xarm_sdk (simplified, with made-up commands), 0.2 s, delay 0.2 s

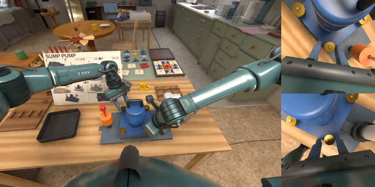R 358 -65 87, 27 22 -94, 62 -78 0, 40. L 488 51 87, -26 -21 -94, -62 78 0, 40. Base. Camera 111 -6 545, 71 -6 -70, -8 -100 0
right.set_servo_cartesian([357.8, -65.4, 86.8, 180.0, -20.3, 38.4])
right.set_gripper_position(307)
left.set_servo_cartesian([487.8, 50.9, 87.0, -179.8, -19.9, -141.6])
left.set_gripper_position(307)
base.move(0.0, 0.0, 0.0)

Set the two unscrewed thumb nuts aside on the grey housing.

right.set_servo_cartesian([360.4, -69.6, 86.8, 180.0, -20.4, 38.5])
left.set_servo_cartesian([485.7, 55.2, 86.9, -179.7, -19.9, -141.4])
base.move(0.1, 0.0, 0.0)
